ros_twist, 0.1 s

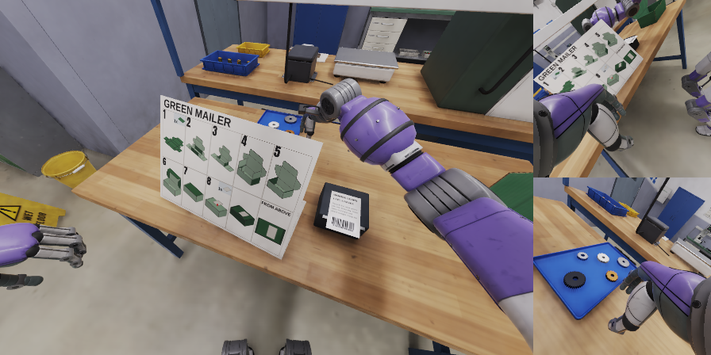R 691 -136 88, 3 10 -99, 100 0 3, 61, tips 15 9 124, 21 84 125, 4 85 125, -13 85 122. L 249 372 134, 0 0 -100, -57 82 0, 42, tips 15 -18 124, 21 -75 125, 4 -75 126, -13 -76 122. Base. Head 0 50. Camera 173 0 477, 64 0 -77, 0 -100 0

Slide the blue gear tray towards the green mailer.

right_twist: {linear: {x: 0.094, y: 0.113, z: -0.052}, angular: {x: 0.00, y: 0.00, z: 0.00}}
right_gripper: {position: 0.061}
right_thumb: {thumb_x: 0.000, thumb_y: 0.000, thumb_z: 0.000}
right_index: {index_x: 0.000, index_y: 0.000, index_z: 0.000}
right_middle: {middle_x: 0.000, middle_y: 0.000, middle_z: 0.000}
right_ring: {ring_x: 0.000, ring_y: 0.000, ring_z: 0.000}
left_twist: {linear: {x: 0.000, y: 0.000, z: 0.000}, angular: {x: 0.00, y: 0.00, z: 0.00}}
left_gripper: {position: 0.042}
left_thumb: {thumb_x: 0.000, thumb_y: 0.000, thumb_z: 0.000}
left_index: {index_x: 0.000, index_y: 0.000, index_z: 0.000}
left_middle: {middle_x: 0.000, middle_y: 0.000, middle_z: 0.000}
left_ring: {ring_x: 0.000, ring_y: 0.000, ring_z: 0.000}
cmd_vel: {linear: {x: 0.000, y: 0.000}, angular: {z: 0.00}}
head: {pan: 0.00, tilt: 0.00}
